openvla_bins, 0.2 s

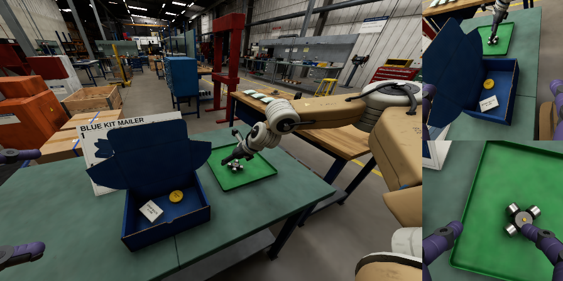R 88 83 616, -30 42 86, 84 -31 44, 67, tips 0 -42 146, 0 41 146. L -238 70 181, 56 8 82, 60 65 -47, 126, tips 0 75 146, 0 -74 147. Base. Head -24 33. Camera 527, 0 -83 -55

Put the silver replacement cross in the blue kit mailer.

152 126 149 124 137 134 136 128 128 128 128 128 128 128 128 128 128 128 128 255 128 128 128 128 128 128 128 128 128 128 128
